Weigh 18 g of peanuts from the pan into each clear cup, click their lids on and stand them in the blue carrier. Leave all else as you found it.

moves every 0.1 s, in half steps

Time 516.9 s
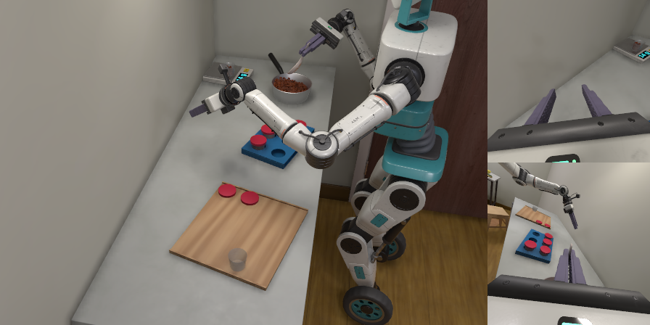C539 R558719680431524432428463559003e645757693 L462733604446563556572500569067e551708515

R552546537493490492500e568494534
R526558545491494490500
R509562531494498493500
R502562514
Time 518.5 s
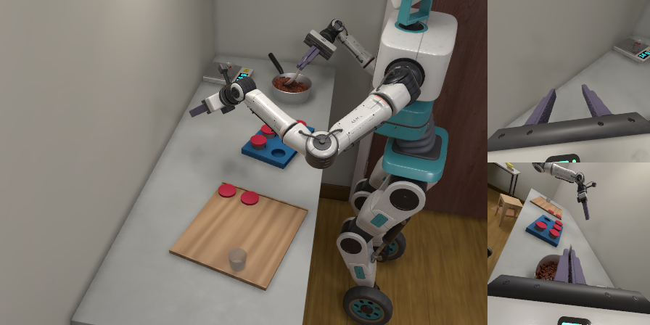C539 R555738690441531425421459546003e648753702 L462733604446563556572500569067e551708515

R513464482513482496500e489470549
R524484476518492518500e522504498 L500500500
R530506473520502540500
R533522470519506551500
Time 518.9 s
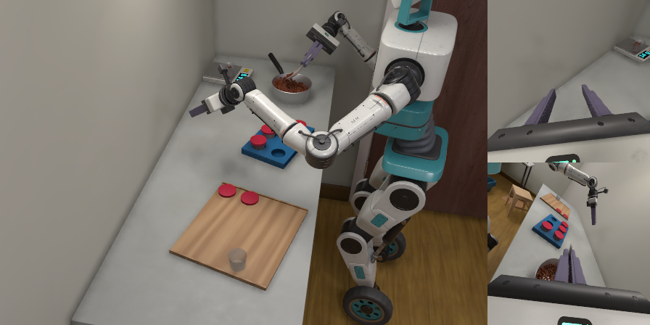C539 R560734685441534426424445535003e653753704 L462733604446563556572500569067e551708515

R531528472520508555500
R524530474522508554500
R516532477520508548500e550518400
R510528483518506539500
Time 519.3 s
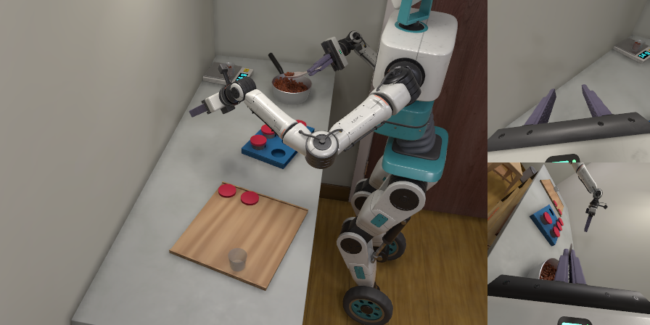C539 R565741680426518435455415527003e669760682 L462733604446563556572500569067e551708515

R505522488513504532500
R502516493510502520500
R501510496506502513500
hold
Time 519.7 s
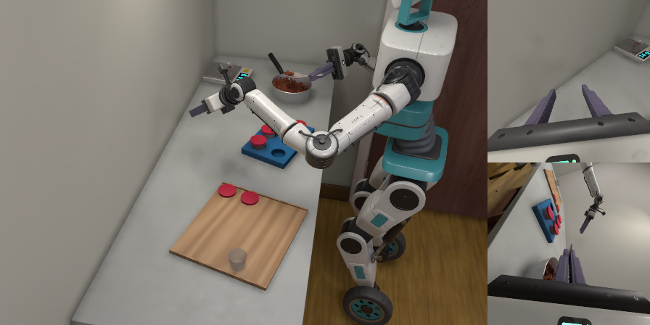C539 R566744678422510438471407522003e672760673 L462733604446563556572500569067e551708515

R499502498
hold
hold
hold
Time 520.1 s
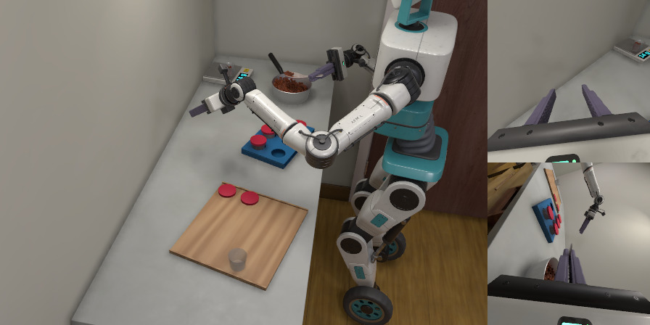C539 R566744678422510438471407521003e672760672 L462733604446563556572500569067e551708515

hold
R500498500499498498500
R500494500498498492500
R500488500496496485500
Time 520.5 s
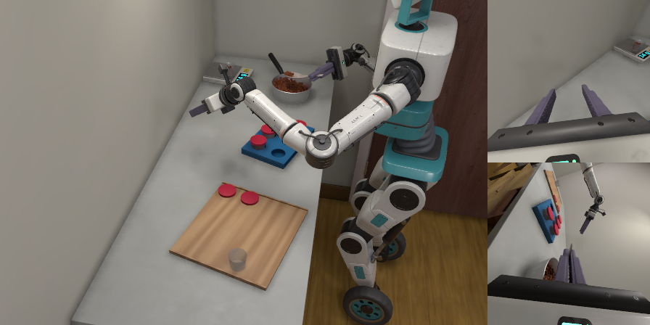C539 R566744678423511437469408522003e672760674 L462733604446563556572500569067e551708515

R501482502494494479500
R499478502492494471500
R497472503489492464500e464492569
R493470504488490458500e446486580
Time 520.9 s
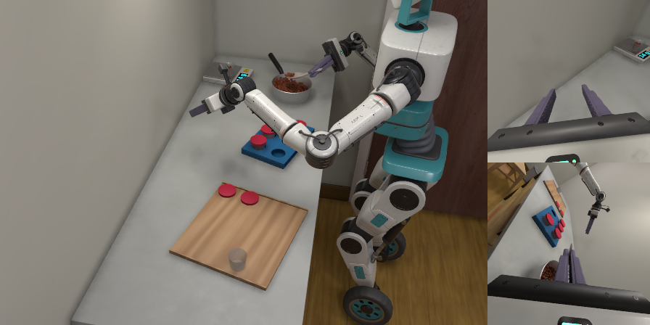C539 R565739678430523432448418525003e667759686 L462733604446563556572500569067e551708515

R487470506485488454500
R483472507485488454500
R479474508487490454500
R477478507487492456500e441454578
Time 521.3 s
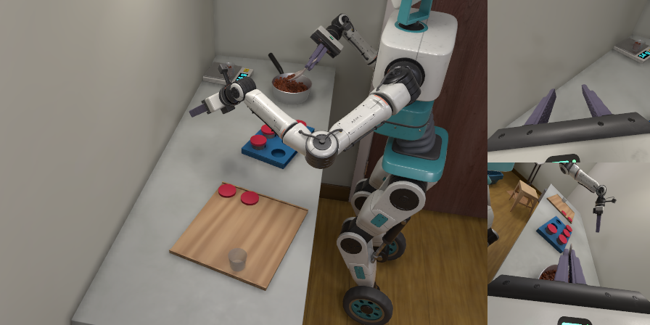C539 R562733679447537424421444527003e652752705 L462733604446563556572500569067e551708515

R477482507488492460500e452450570
R481488506489494468500e462456555
R482492503491496476500e472462541
R488496501496498485500e480474525
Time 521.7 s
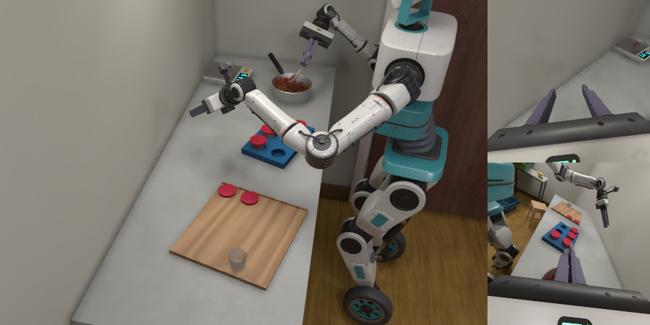C539 R558730681461543418409467526003e643742718 L462733604446563556572500569067e551708515

R494498502498498492500
R500500500500500500500
R504500499502502508500
R512504497505506517500
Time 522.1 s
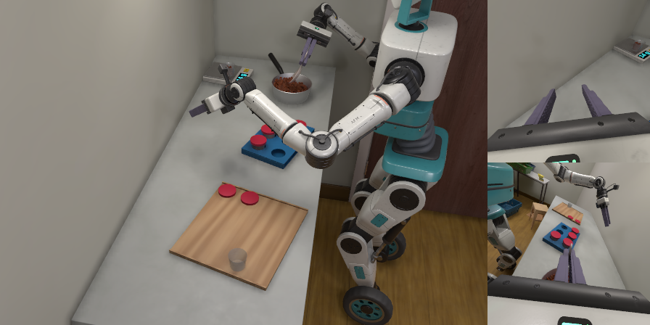C539 R557730681463543418408470526003e643742718 L462733604446563556572500569067e551708515

R517508495508508527500
R521514492509508537500
R522518489510510543500
R519524488512512549500
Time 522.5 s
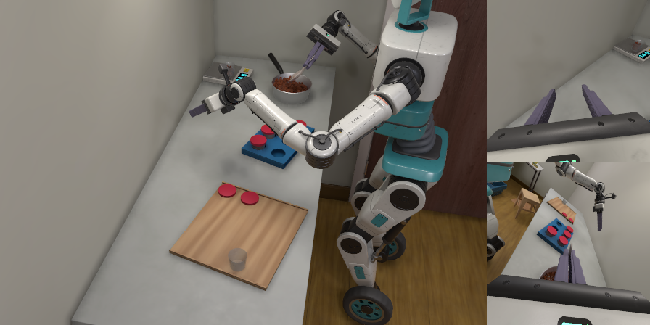C539 R561733679447537424421445529003e657749711 L462733604446563556572500569067e551708515

R518526489515512550500e576544411
R512530490515512550500
R508530491513512546500
R505528494511510538500
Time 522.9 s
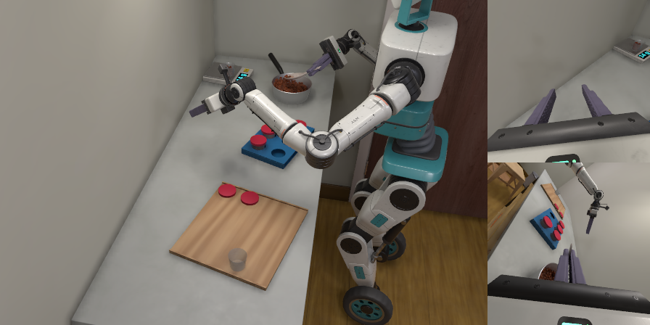C539 R564739677429520433450418528003e673757691 L462733604446563556572500569067e551708515

R501522496509508531500
R497516497506506521500
R497510497505502511500
R499504498504500505500
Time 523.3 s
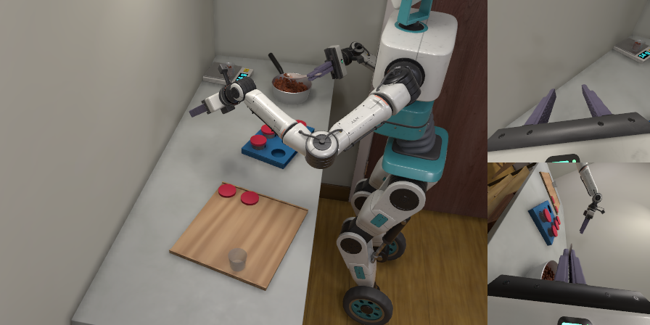C539 R564743676423511437466409525003e677758681 L462733604446563556572500569067e551708515

R500500500501500502500
hold
R500500500
hold
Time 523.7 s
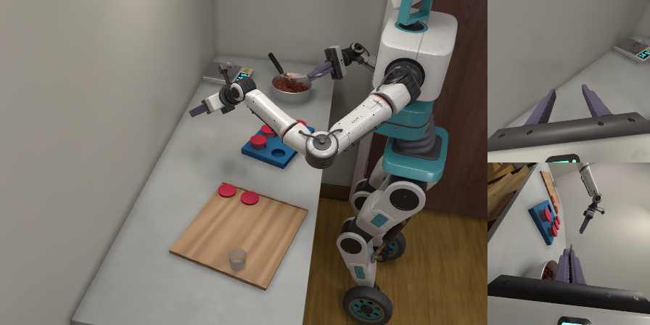C539 R564743676423511437467409525003e677758680 L462733604446563556572500569067e551708515

hold
R490498501500502500500
R476494503500506500500
R452490508500512500500
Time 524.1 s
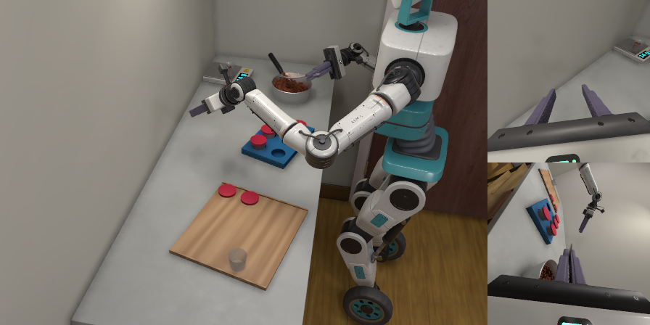C539 R563742676422511438467409526003e675759680 L462733604446563556572500569067e551708515

R431486512500518500500e454510491
R411484518500524500500e438510487
R397482520498526499500e429508485
R392484523498528499500e423506485
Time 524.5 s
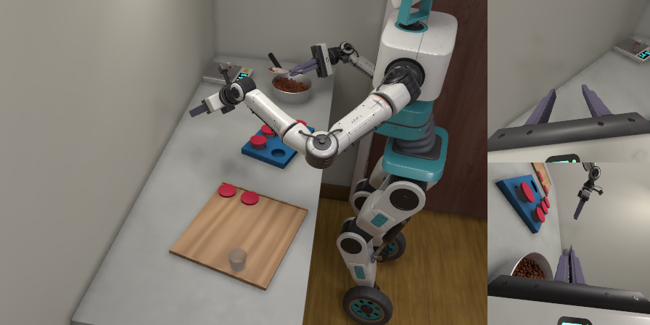C539 R543739680413510451472409531003e662761679 L462733604446563556572500569067e551708515

R391488526500530500500e421502479
R389494526500530500500e419498474
R388498529499530498500e414492471
R388500531499528498500e417486480
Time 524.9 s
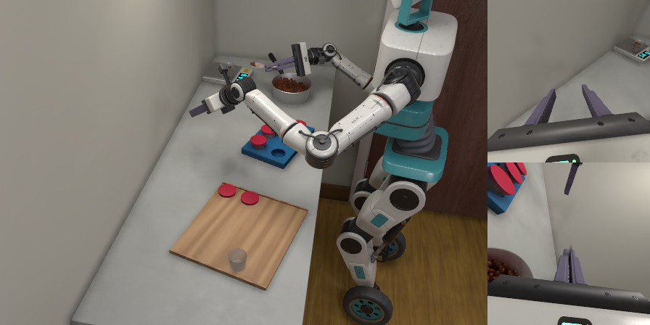C539 R518737685405511471478410537003e644760674 L462733604446563556572500569067e551708515

R386502531499528498500e423480493
R387502533498530499500e419474486
R394500535495528497500
R416496533486522494500
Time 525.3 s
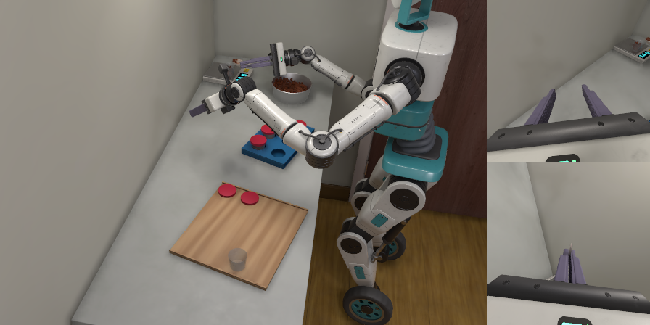C539 R494737692401511490486411543003e626754671 L462733604446563556572500569067e551708515

R442492531474516491500e439468491
R470488532461508488500e456474515
R487484533454502486500e468478532
R491480534457500488500e472480541
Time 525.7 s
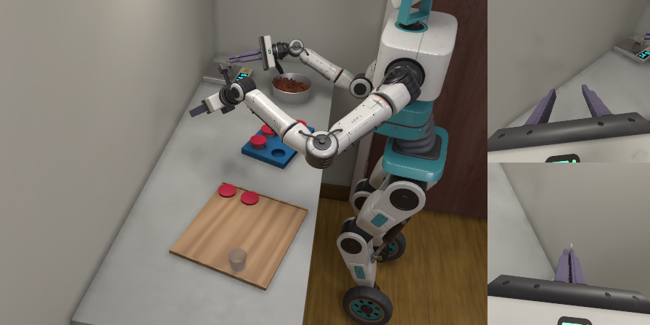C539 R485734699402517493482427566003e615748673 L462733604446563556572500569067e551708515

R491476534459500489500e470476534
R491472534459500489500
R492472536459500489500
R490472538461500488500
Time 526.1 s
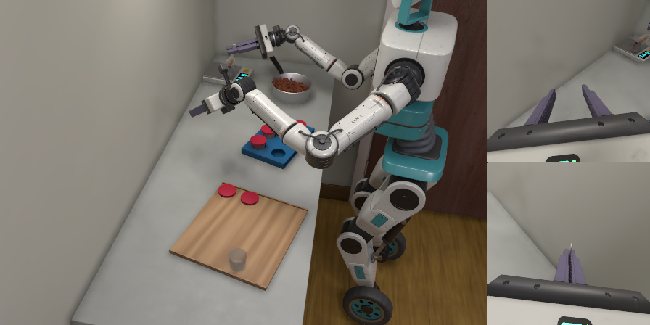C539 R483729705403522487478449583003e608742680 L462733604446563556572500569067e551708515

R489474541461500488500
R490476543459502489500
R490480543460502491500
R490486543462500490500
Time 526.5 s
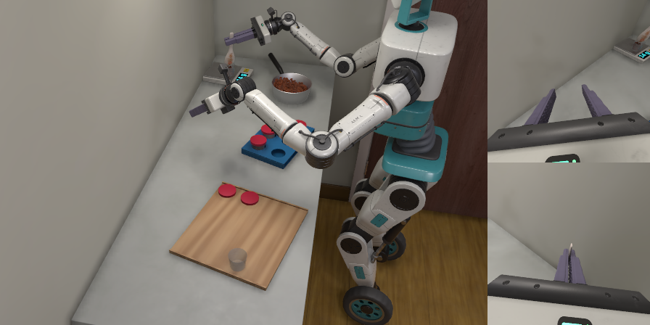C539 R481723716405525479475483595003e601733687 L462733604446563556572500569067e551708515

R488490545461500488500
R490492543462500490500
R490494538466500491500
R492498531472502491500
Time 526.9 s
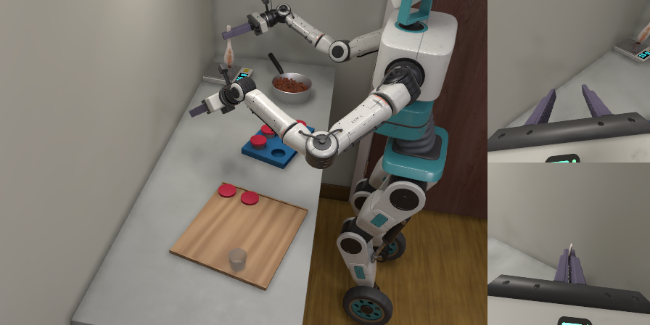C539 R478721725407525471474513596003e597722697 L462733604446563556572500569067e551708515

R495500524477502492500
R496502516484500494500
R496502509491500498500
hold
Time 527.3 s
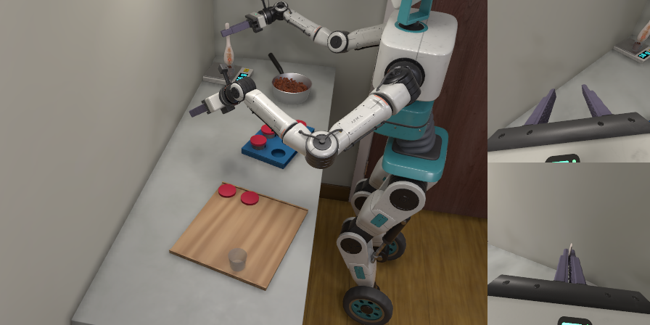C539 R477721729408525469475526593003e595716701 L462733604446563556572500569067e551708515

hold
hold
R501496496504500501500
R503492489509500502500
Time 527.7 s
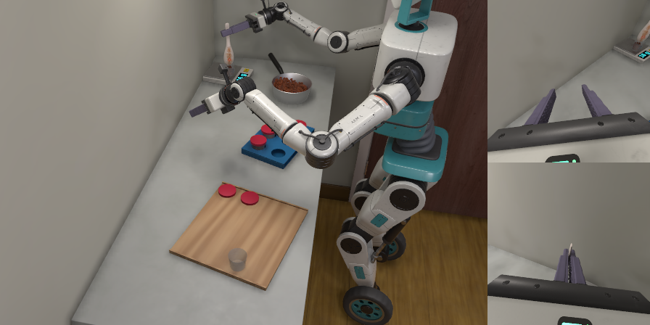C539 R477721729408525469475526593003e596717701 L462733604446563556572500569067e551708515

R506486479518500503500
R508478471527498507500
R510476462531498508500
R514478461532498509500
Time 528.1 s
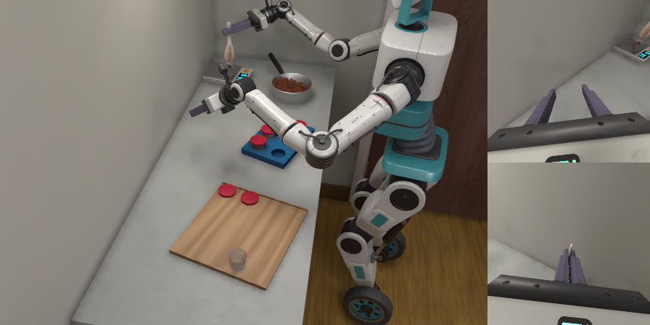C539 R479717723407527474474506596003e597724695 L462733604446563556572500569067e551708515

R528482454532494511500e516544462
R547488449528490511500
R575496443519482509500
R601502439512476507500
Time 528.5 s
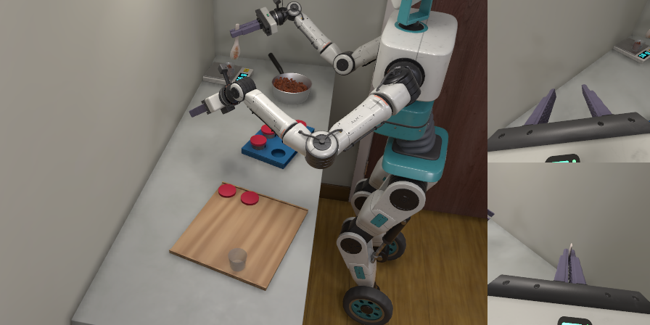C539 R490714711407525473468484593003e603735688 L462733604446563556572500569067e551708515

R614506440510472507500
R616508439510470505500e553548489
R614508442508470506500e551542489
R615508444508470506500e552538493
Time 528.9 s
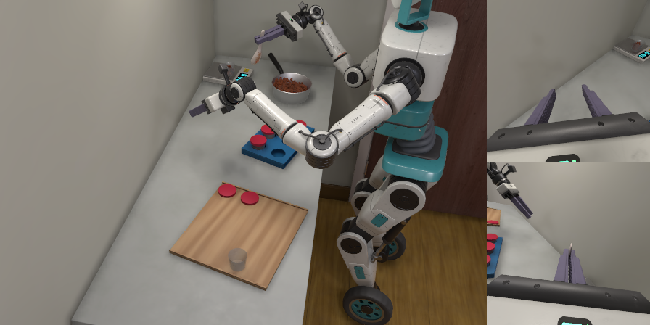C539 R515716698413523457452475584003e615746685 L462733604446563556572500569067e551708515

R617508445508470506500e555534494
R617508445508472506500e558532500
R618510447510472505500e583532526
R616510449510470505500e597528540
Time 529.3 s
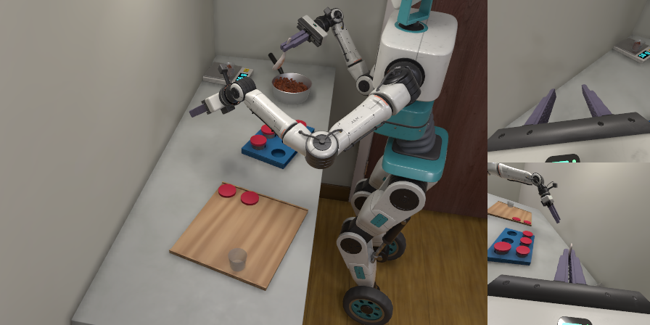C539 R537717688420523444440468573003e630754686 L462733604446563556572500569067e551708515

R611512453507470504500e594520537
R595518460505474503500e581512528
R536532487497480497500
R479548514491488490500
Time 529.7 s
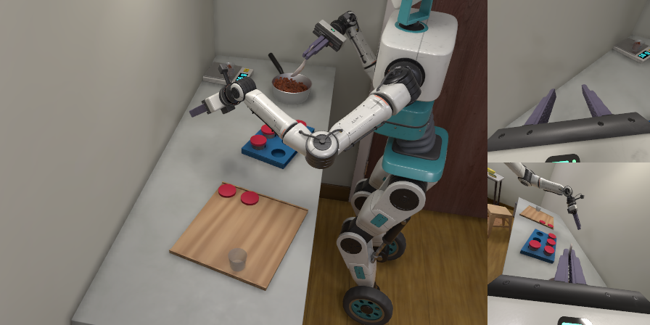C539 R558722679433524430427464558003e645757691 L462733604446563556572500569067e551708515

R464560519493496490500
R477566513496500493500
R490562507
R495554504500502500500
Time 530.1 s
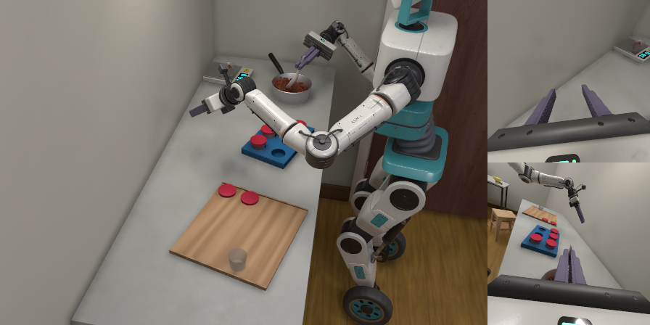C539 R553734682436525427423470557003e646757691 L462733604446563556572500569067e551708515

R498544501506502505500
R502532499509500510500e515508479
R506526498516500518500
R508520493520500525500
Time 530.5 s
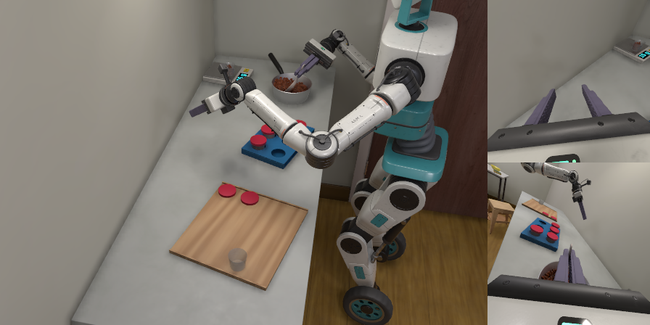C539 R553743682434524429427460555003e650759686 L462733604446563556572500569067e551708515

R514504490519500522500
R516484489513500517500
R512464490508500512500
R508452493505500509500
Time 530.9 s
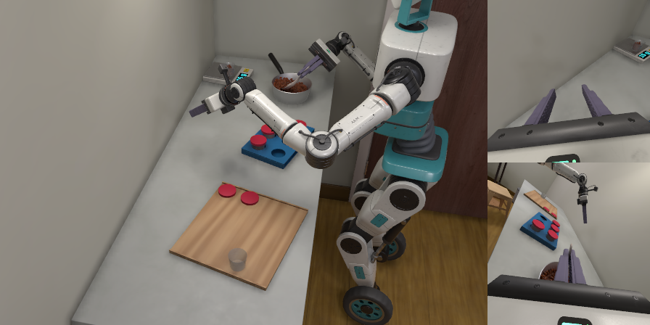C539 R555742680430522432433445550003e654760683 L462733604446563556572500569067e551708515

R510460493508500512500
R516478491514500519500e511504482
R522502489520500527500e529506462
R524520489524500533500e540506453
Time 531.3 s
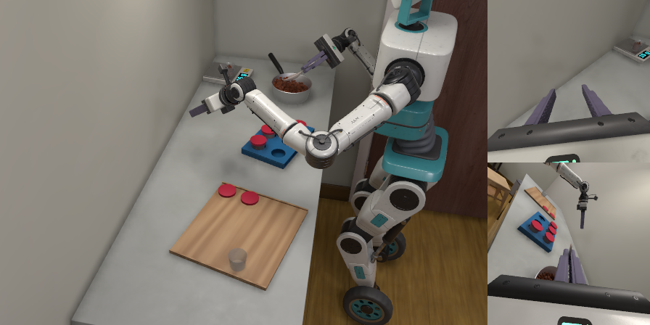C539 R559736678427519434443430543003e657761680 L462733604446563556572500569067e551708515

R520524490524498533500
R515522494520500525500
R510516497513500517500
R506510498509500510500
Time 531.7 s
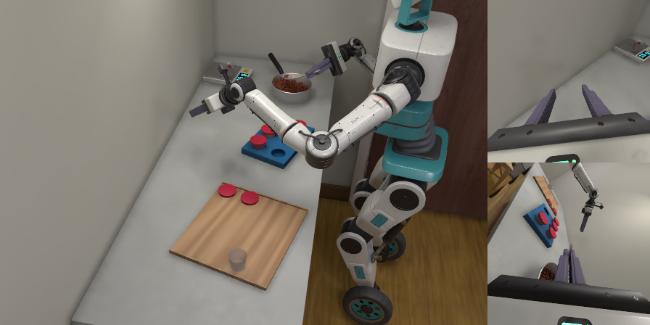C539 R563740676424514437458415532003e664761672 L462733604446563556572500569067e551708515

R502506499506500505500
hold
hold
hold
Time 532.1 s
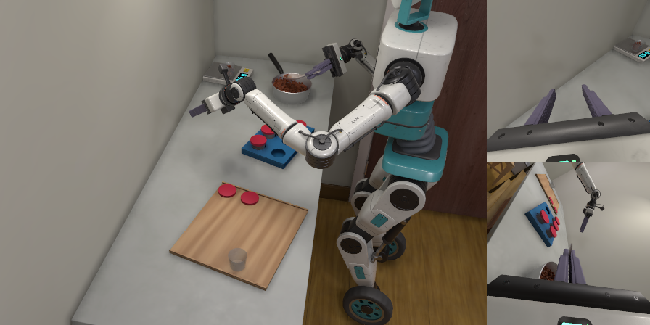C539 R563741676423514437460413530003e665761671 L462733604446563556572500569067e551708515

hold
hold
R500496500497500497500
R498490501494500493500
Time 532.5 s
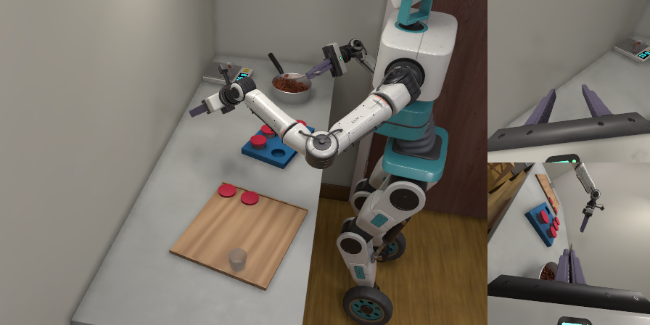C539 R563741676424514437460414530003e665761672 L462733604446563556572500569067e551708515

R499482502490500486500
R497476503483500478500
R493470506477500471500
R490466509473500466500e461496545
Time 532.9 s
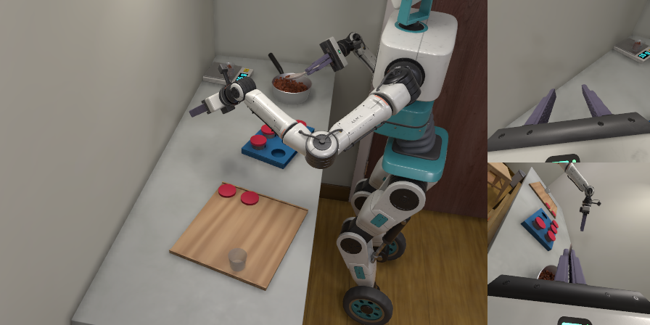C539 R562737677426517435449423539003e661761678 L462733604446563556572500569067e551708515

R487466512470500463500e451492548
R484468515468500463500
R480472516468500463500
R480482516473500464500
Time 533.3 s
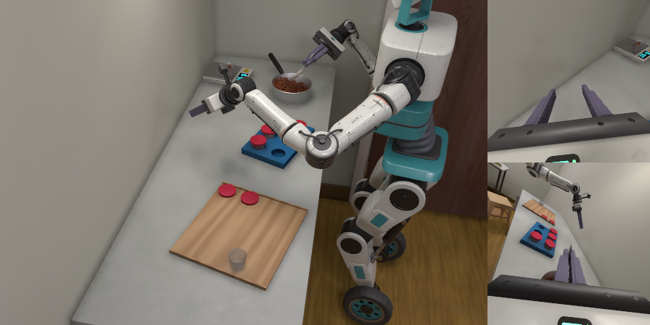C539 R558729680432523430429455554003e651758689 L462733604446563556572500569067e551708515

R485508513482500474500
R492536509490500486500
R497550503494502495500
R498554501e516508475
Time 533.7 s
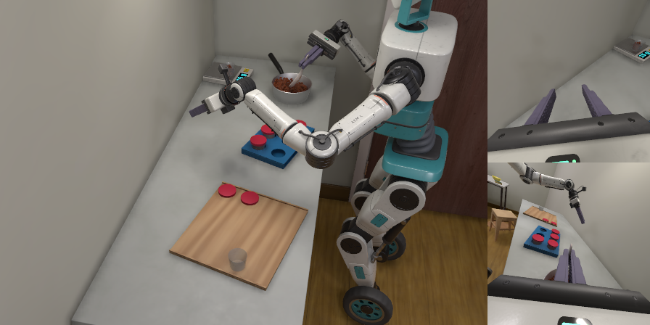C539 R556734682435524428424470558003e650758691 L462733604446563556572500569067e551708515

R498546501503500503500e510506478
R497536503507500508500
R497528503513500515500
R499522502519500522500
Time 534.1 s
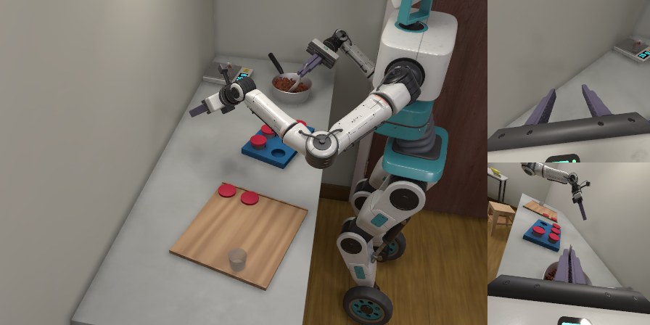C539 R555743682434523429427462556003e653759687 L462733604446563556572500569067e551708515

R507512496519500524500
R514496490517502522500
R514472490511500516500
R510454493507500508500
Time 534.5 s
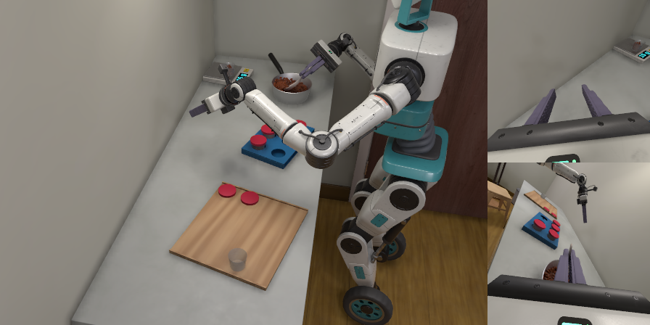C539 R557743681430521432434445551003e657760683 L462733604446563556572500569067e551708515

R508452493506498507500e491500505
R510464491508498512500
R513490488515500523500
R516512489521500529500
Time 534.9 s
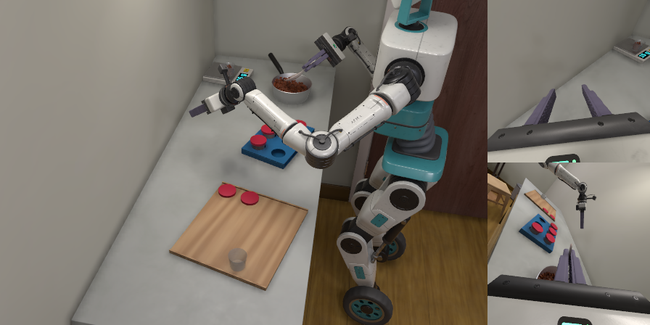C539 R560735679428519433440434546003e658760682 L462733604446563556572500569067e551708515

R512520490521500529500
R508520493519500524500
R505514496513500517500
R503508497507500510500
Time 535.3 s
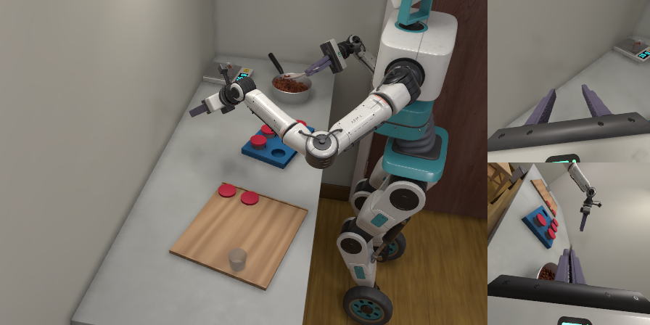C539 R562739677425515436454419536003e663761675 L462733604446563556572500569067e551708515

R502504499504500505500
hold
hold
hold
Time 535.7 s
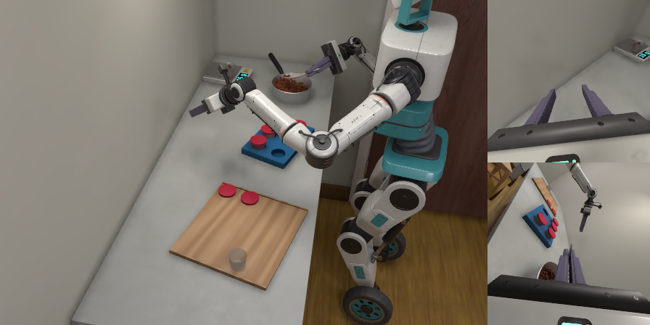C539 R562739677424514436456417534003e664761674 L462733604446563556572500569067e551708515

hold
R490500501500502500500
R478500504502504499500
R461500509502506501500e470502498
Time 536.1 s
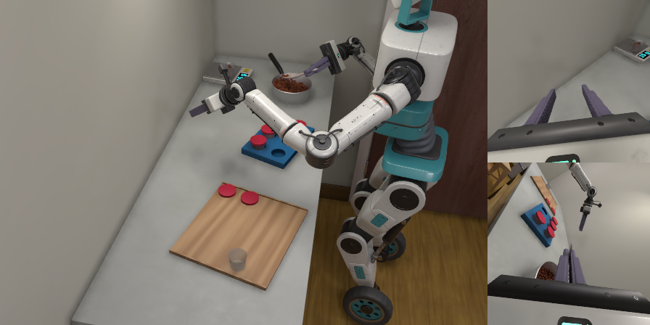C539 R560739678424514437456417534003e663761675 L462733604446563556572500569067e551708515

R444498514503510503500
R426498519503514503500
R415498523505516503500
R409498524505518503500e441496498
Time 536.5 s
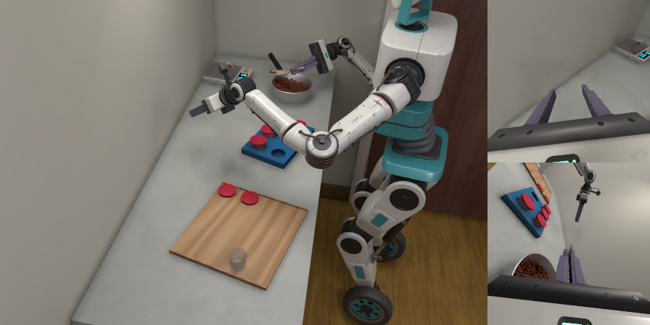C539 R545739682418514444461415536003e652761675 L462733604446563556572500569067e551708515

R407498525505518503500e438494495
R408498527505518503500e441490497
R408498527505518503500
R406498527503518503500
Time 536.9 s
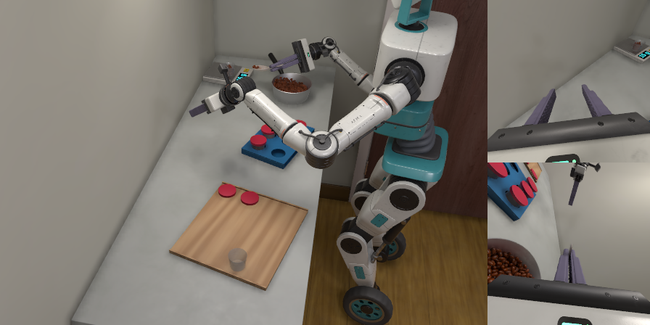C539 R524738687412514455468413537003e639759675 L462733604446563556572500569067e551708515

R406498527503518503500
R406498529505518503500
R408498529504518501500
R417494529498516499500e441474497
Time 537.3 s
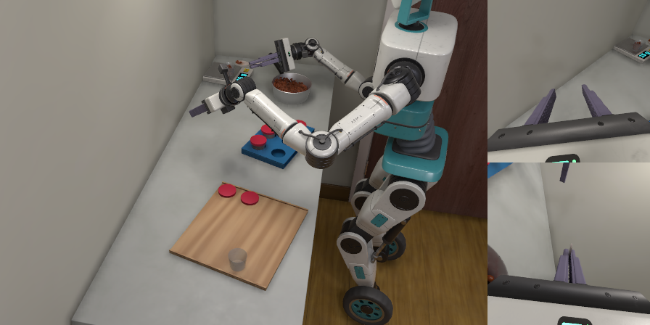C539 R506738692407513465474412538003e626754676 L462733604446563556572500569067e551708515

R429492527490514495500
R453488526475510486500
R475484528465504479500
R486480529460500478500
